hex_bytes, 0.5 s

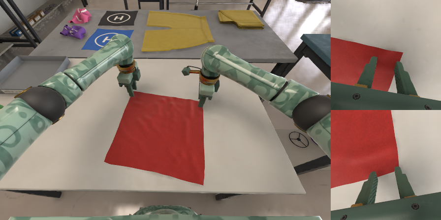R 154 476 394, 0 100 0, 17 0 98, 33. L -148 476 455, 1 100 -1, 17 1 99, 34. Base. Head 0 54. Camera 516, 0 81 59, 100 0 0

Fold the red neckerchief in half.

81D8038D3800800800B3380582A8DC7EB804801B18800800800800800
